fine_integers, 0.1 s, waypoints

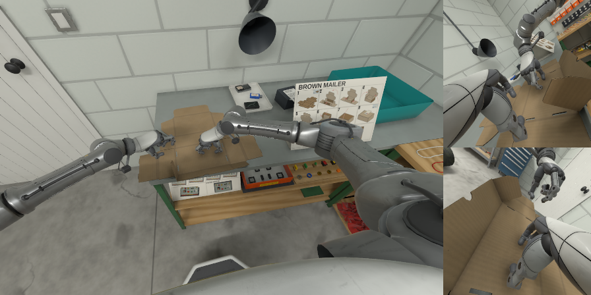R 622 -74 787, 1 1 -100, 16 99 1, 28, tips 15 20 122, 16 81 124, 7 47 80, -11 43 71. L 633 102 853, 21 -42 -88, -37 80 -47, 28, tips 15 -20 122, 17 -81 123, 7 -47 80, -11 -43 72. Base. Head -13 51. Camera 126 -16 1444, 61 -14 -78, -23 -97 0
62245,-7391,78687,2554,31260,167,2783,1463,1987,12229,1647,8093,12365,673,4687,8019,-1078,4337,7118,63266,10154,85323,-6286,28714,-7124,2792,1467,-2005,12225,1660,-8132,12329,665,-4702,7987,-1077,-4346,7174,0,0,0,-2281,8899

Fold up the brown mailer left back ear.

62155,-7765,77288,2553,31293,17,3421,1374,1531,12494,1548,8457,12605,744,4685,8033,-1076,4340,7152,65682,11091,84289,-5752,29220,-6360,2762,1507,-1995,12211,1591,-8212,12378,666,-4687,8064,-1079,-4345,7159,-1,77,3,-2180,8877
